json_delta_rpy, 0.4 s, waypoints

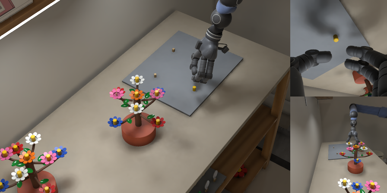R 664 -216 82, 24 32 -92, -52 84 16, 26, tips 0 -25 159, 15 24 160, -15 23 160. Base. Camera 306 1153 1390, 27 -65 -71, -93 -36 -3

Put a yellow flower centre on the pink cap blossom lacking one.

{"arm": {"position": {"x": 4.4, "y": 5.5, "z": 13.1}, "rotation": {"roll": -18.0, "pitch": 14.5, "yaw": 13.2}, "thumb": {"thumb_x": 0.0, "thumb_y": -0.1, "thumb_z": 0.1}, "index": {"index_x": 0.0, "index_y": 0.1, "index_z": -0.1}, "middle": {"middle_x": 0.0, "middle_y": 0.0, "middle_z": -0.1}}, "base": {"forward": 0.1, "left": 0.0, "turn_left": 0.0}}
